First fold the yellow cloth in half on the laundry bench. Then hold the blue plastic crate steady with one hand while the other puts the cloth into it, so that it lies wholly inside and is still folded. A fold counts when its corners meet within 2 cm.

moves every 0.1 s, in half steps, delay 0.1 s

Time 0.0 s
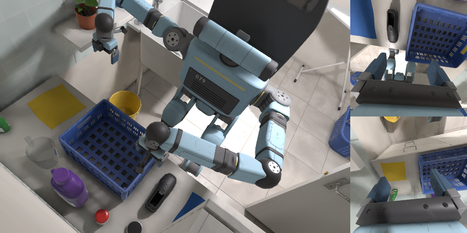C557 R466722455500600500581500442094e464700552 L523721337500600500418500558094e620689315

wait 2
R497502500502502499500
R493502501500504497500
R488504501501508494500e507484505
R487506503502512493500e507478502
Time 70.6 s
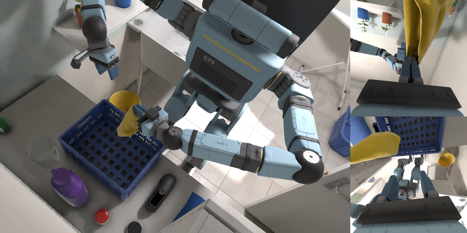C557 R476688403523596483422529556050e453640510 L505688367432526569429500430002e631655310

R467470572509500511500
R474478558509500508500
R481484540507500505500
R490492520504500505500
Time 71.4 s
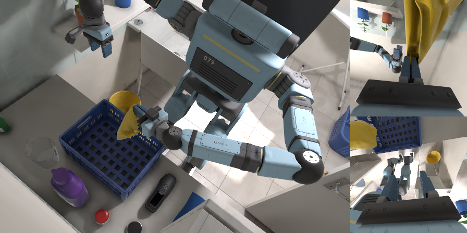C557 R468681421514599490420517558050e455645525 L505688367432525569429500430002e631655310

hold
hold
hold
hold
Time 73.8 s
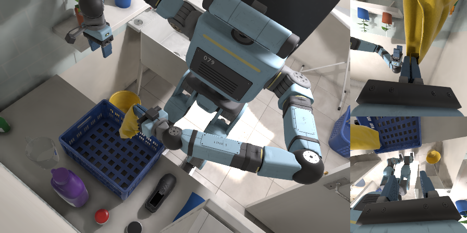C557 R468681421514599490420517558050e455645525 L505688367432526569429500430002e631655310

hold
hold
hold
hold
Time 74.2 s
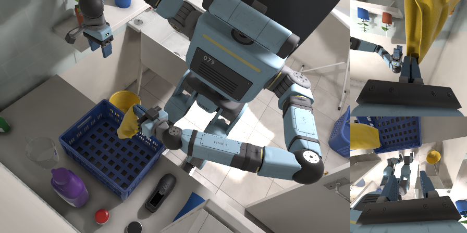C557 R468681421514599490420517558050e455645525 L505688367432526569429500430002e631655310

hold
hold
hold
hold
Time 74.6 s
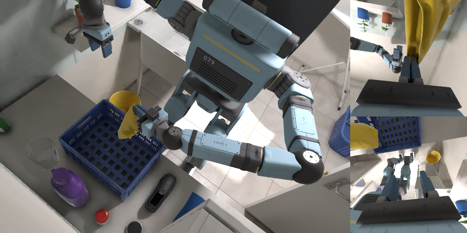C557 R468681421514599490420517558050e455645525 L505688367432526569429500430002e631655310

hold
hold
hold
hold
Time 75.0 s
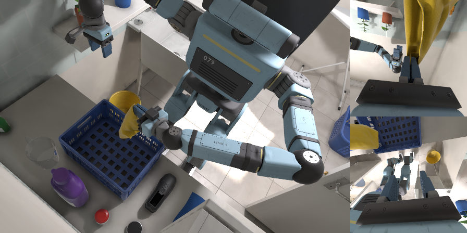C557 R468681421514599490420517558050e455645525 L505688367432526569429500430002e631655310

hold
hold
hold
hold
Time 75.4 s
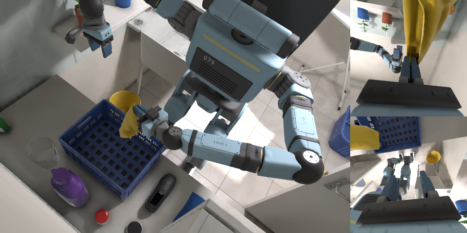C557 R468681421514599490420517558050e455645525 L505688367432526569429500430002e631655310

hold
hold
hold
hold
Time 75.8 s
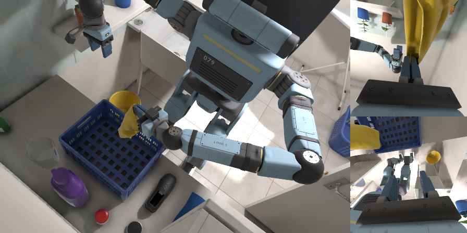C557 R468681421514599490420517558050e455645525 L505688367432526569429500430002e631655310

hold
hold
hold
hold
hold
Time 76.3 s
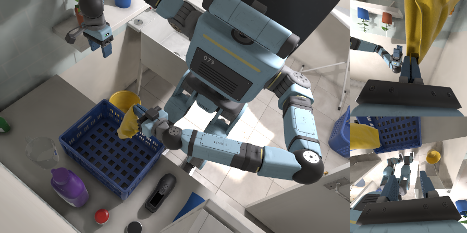C557 R468681421514599490420517558050e455645525 L505688367432526569429500430002e631655310

hold
hold
hold
hold
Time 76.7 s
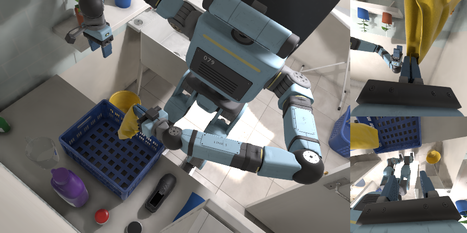C557 R468681421514599490420517558050e455645525 L505688367432526569429500430002e631655310

hold
hold
hold
hold
hold
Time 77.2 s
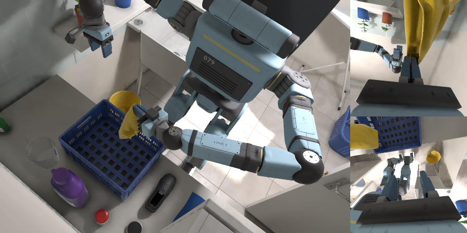C557 R468681421514599490420517558050e455645525 L505688367432526569429500430002e631655310

hold
hold
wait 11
L501498502499502498500
L505494509495508497500
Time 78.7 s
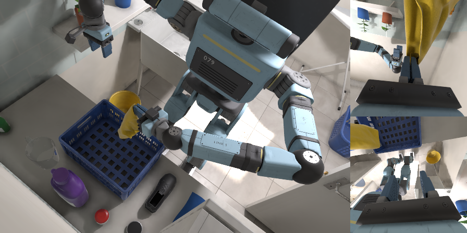C557 R468681421514599490420517558050e455645525 L505688367432526569429500430002e631655310

L510488515492514493500e493480508
L514484522487518490500e492478509
L520484525482522486500e491472512
L527484525476524483500e488470514
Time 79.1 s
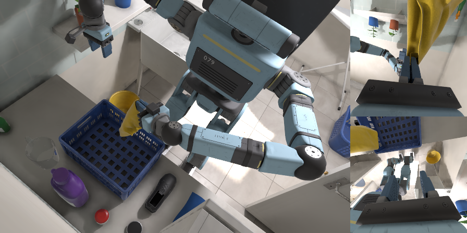C557 R468681421514599490420517558050e455645525 L508685371442535574421500438002e630651312

L530486519471526479500e491470515
L533490513466524479500e490476513
L532492503460518478500e491478512
L530494487454510477500e493486508
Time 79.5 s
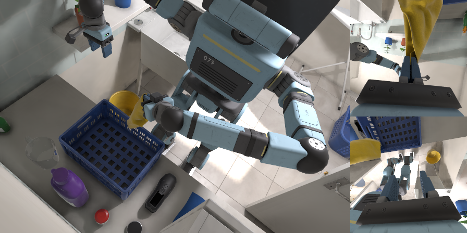C557 R468681421514599490420517558050e455645525 L515682374463560571411500453002e628645315

L527494473450502475500e495490507
L525492460452492474500e495490507
L522486447452482474500e492498503
L519480440455474472500e490504503
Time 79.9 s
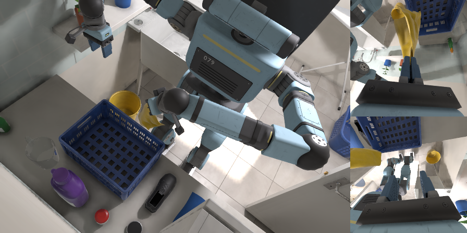C557 R468681421514599490420517558050e455645525 L521681367477587543413500451002e627642316

L517474438462468474500e487508503
L514472443470468478500e487510503
L511472453478470482500e487508503
L510476464485476487500e488508501
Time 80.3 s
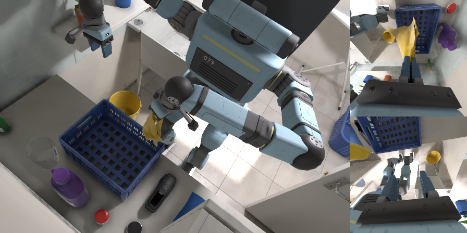C557 R468681421514599490420517558050e455645525 L525675354488598513426500432002e625644317

L507482474490482490500e491506502
R500500500 L505490486495490494500e494504502
L501494494
hold
